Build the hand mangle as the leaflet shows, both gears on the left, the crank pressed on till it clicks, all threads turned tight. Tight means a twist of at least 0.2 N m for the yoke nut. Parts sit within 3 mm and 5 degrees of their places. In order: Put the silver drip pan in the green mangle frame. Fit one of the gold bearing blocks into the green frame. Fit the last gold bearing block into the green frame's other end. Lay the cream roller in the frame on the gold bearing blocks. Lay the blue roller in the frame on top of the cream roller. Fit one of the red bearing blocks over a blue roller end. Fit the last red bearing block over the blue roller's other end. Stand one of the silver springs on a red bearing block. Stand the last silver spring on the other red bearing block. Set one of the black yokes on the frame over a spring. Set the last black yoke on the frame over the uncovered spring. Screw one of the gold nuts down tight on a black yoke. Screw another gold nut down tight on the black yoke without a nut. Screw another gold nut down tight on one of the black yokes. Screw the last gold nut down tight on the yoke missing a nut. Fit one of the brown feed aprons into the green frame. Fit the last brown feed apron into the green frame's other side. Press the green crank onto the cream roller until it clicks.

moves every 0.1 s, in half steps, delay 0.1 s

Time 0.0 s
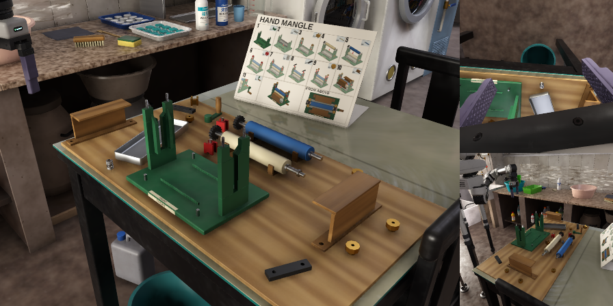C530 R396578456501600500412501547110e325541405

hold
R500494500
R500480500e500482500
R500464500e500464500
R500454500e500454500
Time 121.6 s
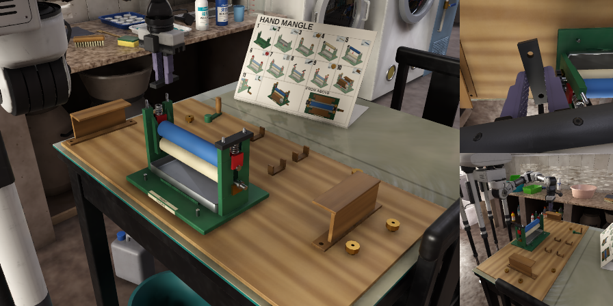C530 R460599519500600499579500439021e373542497

R493466391497520500500e482490484
R495486412e486496489
R497506440498502499500
R500520470
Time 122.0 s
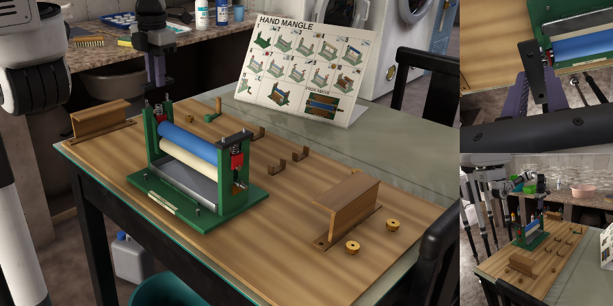C530 R459594498500600499570499428021e369539494

R500524490
R501516498
hold
hold
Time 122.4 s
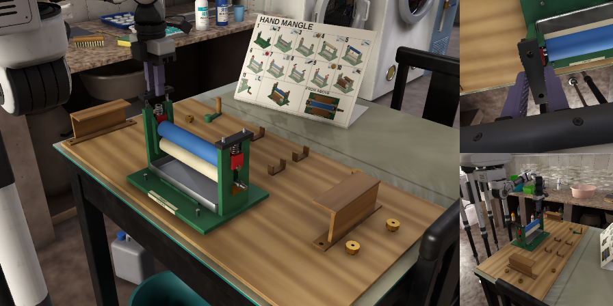C530 R459598496500600499570499428021e369541494

hold
R500502500
R500506500
R500508500503502500500
R500510500
R498512499500500500500
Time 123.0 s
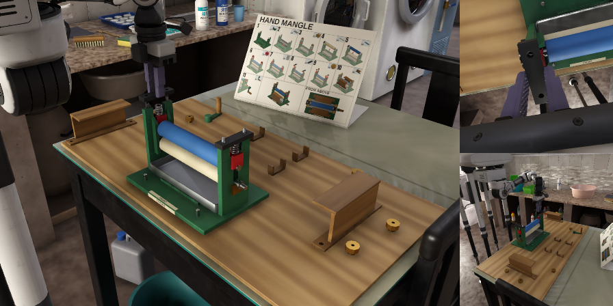C530 R459599496500600499569499428021e369541494

R500512500
R500510500
R500510500
R500510500
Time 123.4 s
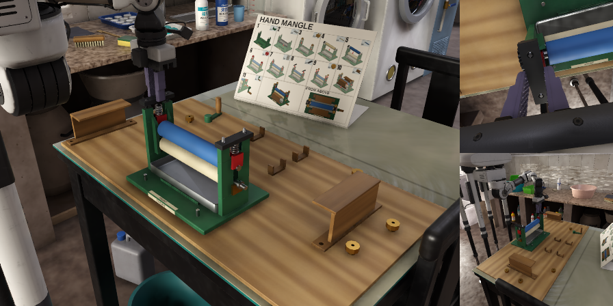C530 R459601496500600499569499428021e369542494

R500510500
R500510500
R500510500
R500508500
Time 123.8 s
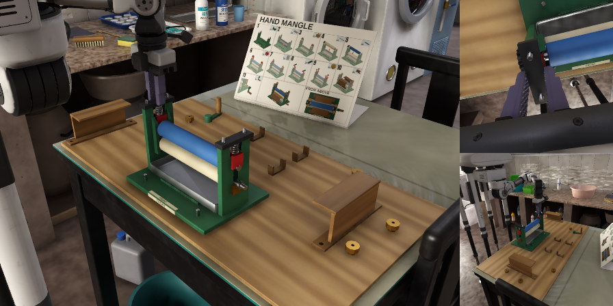C530 R459604496500600499569500428021e369543494

hold
R500500500
hold
hold
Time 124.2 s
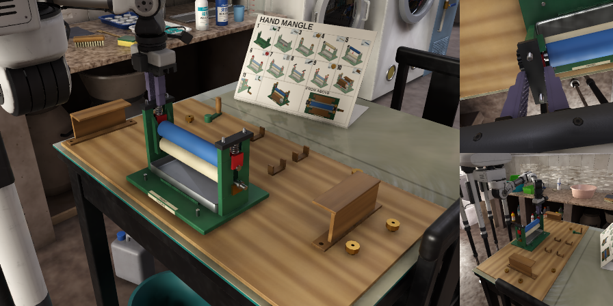C530 R459604496500600499569499428021e368543494

hold
hold
hold
R500500500500500500510
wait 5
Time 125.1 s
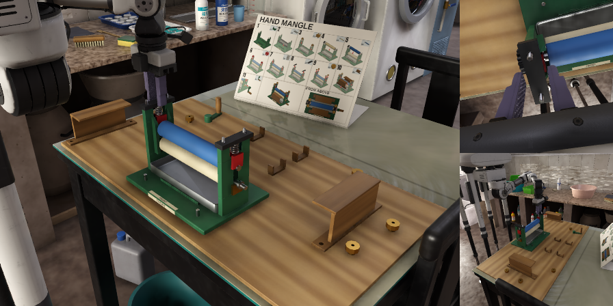C530 R459604496500600500569499428031e368543494

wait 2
R500484500
R500464500
R501450508500496500500
R503450522500486500513
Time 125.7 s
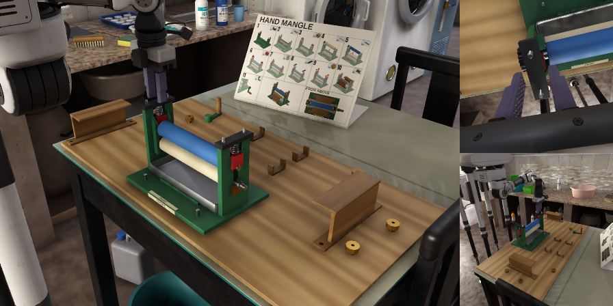C530 R459600496500600500569499428031e368542494

R512470558500462500500
R517498592499438502500
R521524607499420502500
R519544606502410501500
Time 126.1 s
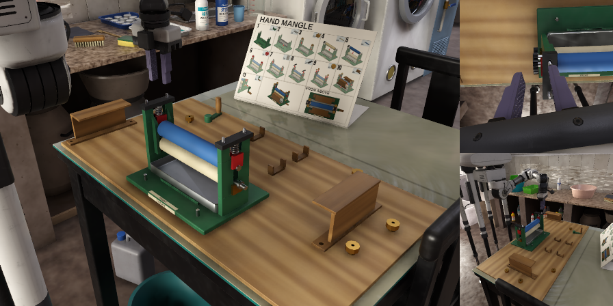C530 R461594507500600499585499448031e372537494

R516556596503404500500
R515564588503404500500e531522525
R514570582503404500500
R512572578502402501500
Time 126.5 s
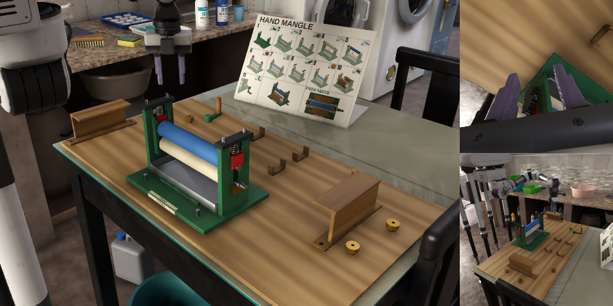C530 R464604528500600499599500513044e379538500

R511574576502402501500
R513576577503404500500
R514578582503404500500
R514578585503406500500
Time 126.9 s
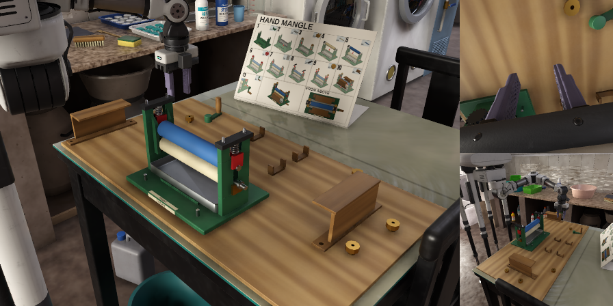C530 R467620544500600499567501574044e387544505

R516572583503418500500
R514562575503432500500
R512546558501454498500
R508530540501472498500
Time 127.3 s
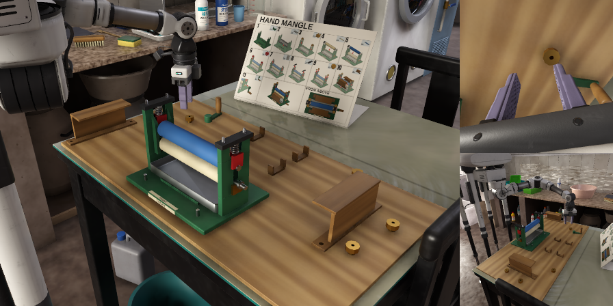C530 R470635561500600499513501599044e399553510

R505514521
R502504507502496501500
hold
hold
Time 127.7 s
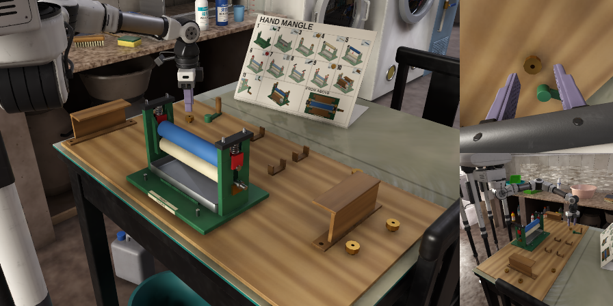C530 R471638566500600499500501600044e403557512

R499512494501506498500
R498524493501512498500
R498536493500514500500
R498542496500514500500
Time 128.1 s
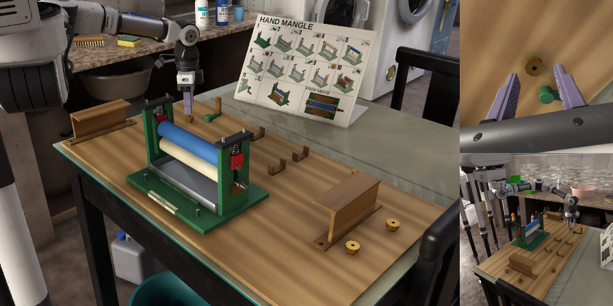C530 R471641566500600500504500600044e402558511

R500536497
R500524500
hold
R500502500
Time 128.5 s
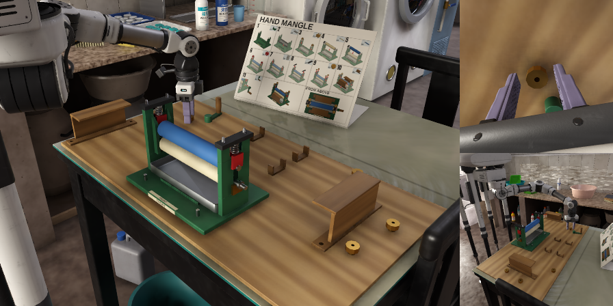C530 R471648565500600500510500599044e403562512

hold
R500500500500500500460
R500500500500500500460
R500500500500500500460
hold
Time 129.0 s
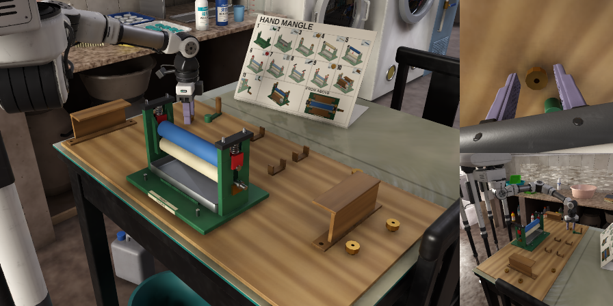C530 R471648565500600500510500599044e403562512

R500500500500500500467
hold
hold
hold
R500480500
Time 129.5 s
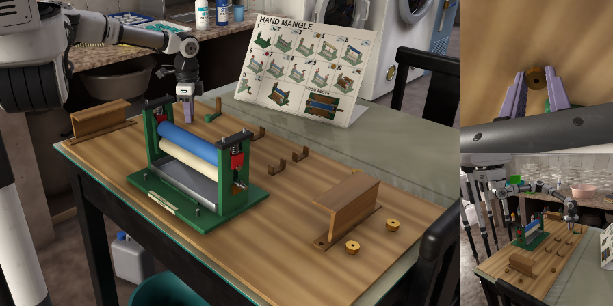C530 R471648565500600500510500599024e403562512

R499454494
R497424478500502500500
R495406456499504502500
R494402431499508502500e454442481
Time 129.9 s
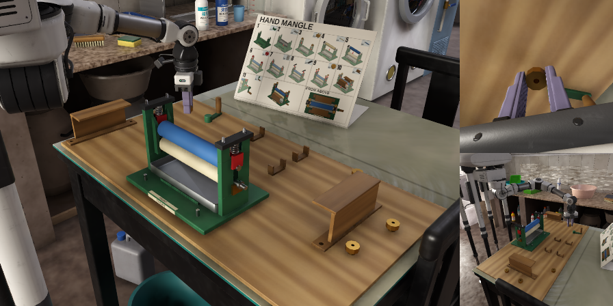C530 R470637562501600500511500599024e400556511

R492410412497512500500e446446475
R490418403497516500500e447444471
R489420400497518500500e454440468
R490420398497518500500
